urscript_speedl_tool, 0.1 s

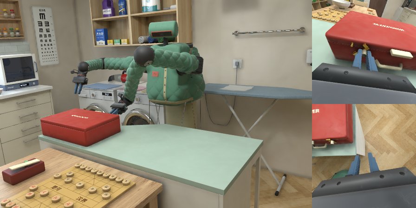R -620 374 2014, -22 86 -45, -91 -1 42, 25. L -329 488 1718, -53 35 -77, -82 4 58, 14. Base. Camera 1375, -1 24 97, 100 5 0

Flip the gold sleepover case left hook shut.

speedl(in_tool([0.000, 0.000, 0.000, 0.00, 0.00, 0.00]), a=5) # right
rq_move(197) # right
speedl(in_tool([0.017, -0.010, -0.005, -0.20, 0.02, -0.54]), a=5) # left
rq_move(229) # left
set_base([0.000, 0.000, 0.00])
